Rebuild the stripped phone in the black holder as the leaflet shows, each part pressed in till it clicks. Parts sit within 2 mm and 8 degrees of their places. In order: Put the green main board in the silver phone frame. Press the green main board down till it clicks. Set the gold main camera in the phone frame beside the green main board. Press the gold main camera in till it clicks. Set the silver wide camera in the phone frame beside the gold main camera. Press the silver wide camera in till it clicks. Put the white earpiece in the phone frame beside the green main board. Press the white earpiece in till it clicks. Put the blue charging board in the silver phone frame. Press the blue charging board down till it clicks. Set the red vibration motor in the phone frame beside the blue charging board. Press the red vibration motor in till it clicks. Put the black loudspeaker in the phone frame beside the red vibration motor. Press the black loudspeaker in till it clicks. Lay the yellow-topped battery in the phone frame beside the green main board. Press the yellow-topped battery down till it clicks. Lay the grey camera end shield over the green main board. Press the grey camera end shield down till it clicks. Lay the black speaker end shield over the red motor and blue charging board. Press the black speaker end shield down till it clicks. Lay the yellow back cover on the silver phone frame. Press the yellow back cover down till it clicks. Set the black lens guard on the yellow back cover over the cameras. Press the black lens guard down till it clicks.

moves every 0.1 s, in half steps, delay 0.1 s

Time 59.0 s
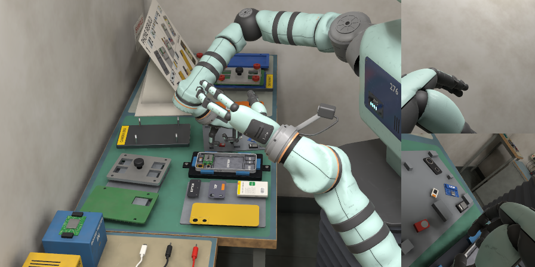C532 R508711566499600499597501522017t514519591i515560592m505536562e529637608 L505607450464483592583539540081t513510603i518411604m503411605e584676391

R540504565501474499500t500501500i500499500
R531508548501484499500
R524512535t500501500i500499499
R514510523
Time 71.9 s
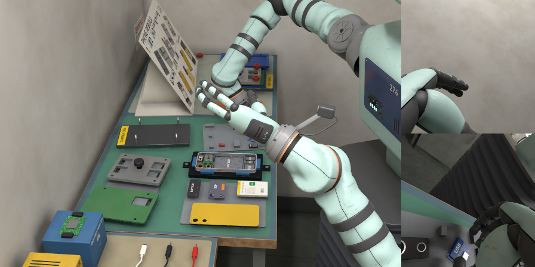C532 R529717585500600500584500446022t513515590i514563592m505536563e554628628 L505607450464483592583539540081t513510603i518411604m503411605e584677391

R503512500
hold
hold
hold
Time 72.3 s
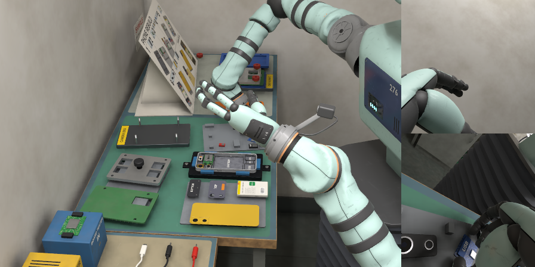C532 R530719585500600500584500446022t513515590i514563592m505536563e553630628 L505607450464483592583539540081t513510603i518411604m503411605e584677391

Rt501504500i501495500
hold
Ri500495500
Rt500503500i500495500
Ri500495500
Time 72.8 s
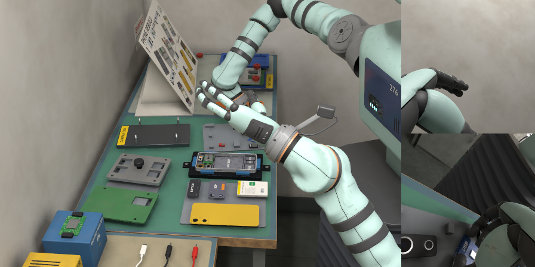C532 R530719585500600500584500446016t514519591i514558592m505536563e553629628 L505608450464483592583539540081t513510603i518411604m503411605e584677391

Rt500503500i501495500
Rt500500499i501498499
Rt500502499i501496498m500500498
R503494500m500500497
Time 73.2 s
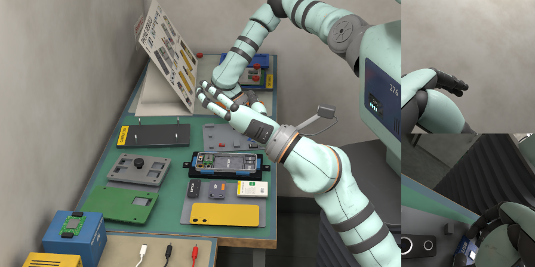C532 R530719585500600500584500446014t514519591i515555592m505536563e553629628 L505607450464483592583539540081t513510603i518411604m503411605e584677391

R503482500t500505498i500495498
R501472499500498500500t500504498m500500497
R501468496500494500500m500500497
R500474489500484500500
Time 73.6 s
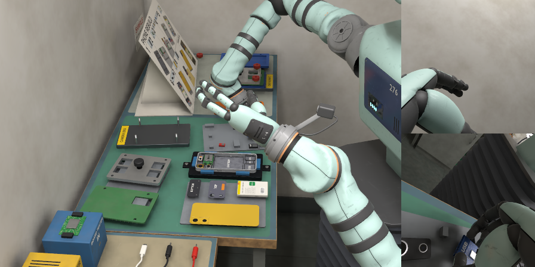C532 R530715585500600500585500447014t514520591i514556592m505537558e554627629 L505607450464483592583539540081t513510603i518411604m503411605e584677391

R497486477500470500500m500500497e470506484
R494496466499452501500e456518476
R491496455496434501500e449534469
R490494448496426501500m500501498e443540460
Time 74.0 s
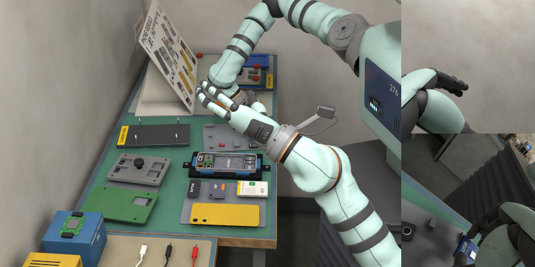C532 R528713578500600498598500480014t514520591i514556592m505537555e546630624 L505608450464483592583539540081t513510603i518411604m503411605e584677391

R491494446497424503500e442532456
R491496446499422504500
R491494446496422504500
R490494448496422504500
